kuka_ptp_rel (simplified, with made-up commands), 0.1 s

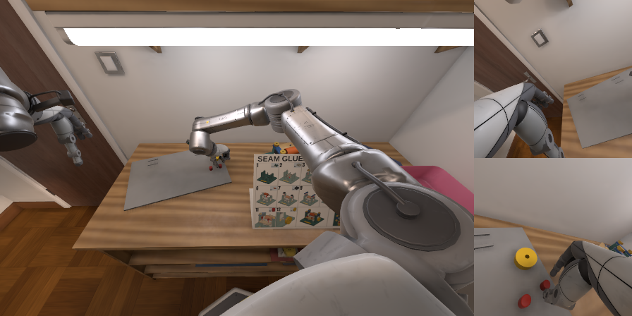R joints 76 43 -91 75 -121 87 -55, 676 -262 44, 0 0 -100, 32 -95 0, 15, tips 15 28 134, 16 73 136, 7 47 81, -11 44 71. L joints 74 57 -53 124 60 -95 77, 635 152 361, 0 0 -100, -100 0 0, 104, tips 9 10 133, 25 -112 135, 6 -113 135, -11 -113 131. Torso joints 751. Base. Head -30 44. Camera 128 -41 653, 62 -36 -70, -50 -86 0

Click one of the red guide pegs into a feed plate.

R: PTP_REL {A1 -0.38, A2 -0.44, A3 -0.12, A4 -0.65, A5 -0.25, A6 -0.41, A7 0.01}
R: GRIP(15.6)
